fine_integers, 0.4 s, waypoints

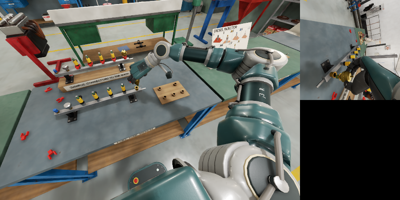R 560 -120 162, 53 14 -84, -26 96 -1, 24, tips 15 27 124, 25 67 125, 5 65 124, -10 43 56, -22 42 51. Base. Camera 122 -31 555, 55 -22 -80, -37 -93 0
55988,-12012,16238,-3429,25437,923,2446,1500,2651,12399,2474,6723,12531,531,6471,12438,-1012,4339,5565,-2213,4156,5066,0,0,0

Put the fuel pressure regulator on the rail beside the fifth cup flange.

55949,-11538,15587,-3351,25403,1188,1008,1710,5445,11404,2160,5216,12029,537,5132,11878,-1023,4362,5552,-2180,4155,5059,-18,-63,-1
